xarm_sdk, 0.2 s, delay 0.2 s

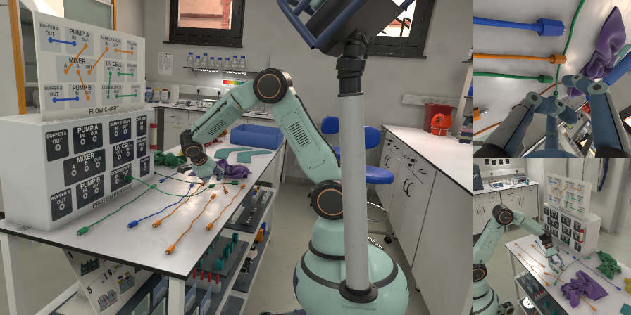R 432 -204 33, -8 -68 -73, -8 -73 68, 38, tips 0 28 102, 23 13 147, -23 13 146. Base. Camera 10 928 455, 27 -93 -25, -95 -29 8
arm.set_servo_cartesian([431.7, -204.3, 33.4, 137.0, 0.4, -6.6])
arm.set_gripper_position(229)
arm.move_thumb(0.0, 28.2, 101.9)
arm.move_index(23.3, 13.0, 146.6)
arm.move_middle(-23.3, 12.8, 146.1)
base.move(0.0, 0.0, 0.0)

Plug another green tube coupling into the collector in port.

arm.set_servo_cartesian([434.6, -197.9, 6.6, 137.0, 0.4, -11.3])
arm.set_gripper_position(230)
arm.move_thumb(0.0, 28.0, 102.5)
arm.move_index(23.4, 12.7, 145.9)
arm.move_middle(-23.2, 12.9, 146.1)
